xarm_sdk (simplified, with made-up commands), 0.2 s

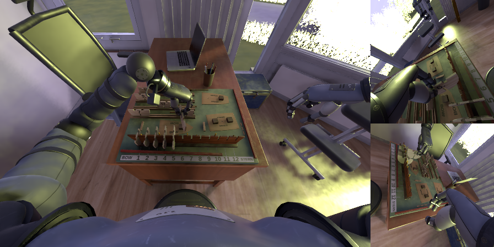R 383 -368 251, 0 1 -100, 65 76 0, 20, tips 15 29 125, 24 64 125, 6 64 125, -10 40 66, -21 39 60. L 453 14 190, 0 1 -100, -24 97 1, 0, tips 15 -38 124, 24 -53 126, 6 -54 126, -10 -43 56, -22 -42 51. Base. Head 0 54. Camera 133 0 568, 58 0 -82, 0 -100 0
right.set_servo_cartesian([383.1, -368.4, 251.0, 179.8, -0.2, 139.1])
right.set_gripper_position(178)
right.move_thumb(14.9, 29.1, 124.5)
right.move_index(23.8, 64.3, 125.4)
right.move_middle(6.1, 64.0, 125.5)
right.move_ring(-10.0, 39.9, 66.0)
right.move_little(-21.1, 39.1, 59.7)
left.set_servo_cartesian([453.1, 13.8, 190.2, 179.7, 0.0, -166.2])
left.set_gripper_position(2)
left.move_thumb(14.8, -38.5, 124.5)
left.move_index(24.2, -53.4, 125.6)
left.move_middle(6.5, -54.1, 125.7)
left.move_ring(-10.3, -43.1, 55.8)
left.move_little(-21.8, -41.5, 51.2)
base.move(0.0, 0.0, 0.0)
head.move(0.0, 54.4)

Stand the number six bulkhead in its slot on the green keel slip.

right.set_gripper_position(175)
right.move_thumb(15.0, 29.1, 124.5)
right.move_index(23.5, 64.6, 125.1)
right.move_middle(6.0, 64.2, 125.6)
right.move_ring(-10.0, 39.9, 65.9)
right.move_little(-20.7, 39.1, 59.8)
left.set_servo_cartesian([429.0, 11.9, 181.4, 179.7, -0.2, -177.5])
left.set_gripper_position(0)
left.move_thumb(16.9, -51.5, 119.3)
left.move_index(22.3, -46.1, 122.9)
left.move_middle(5.3, -47.3, 122.4)
left.move_ring(-10.5, -43.4, 55.5)
left.move_little(-21.0, -40.7, 52.0)
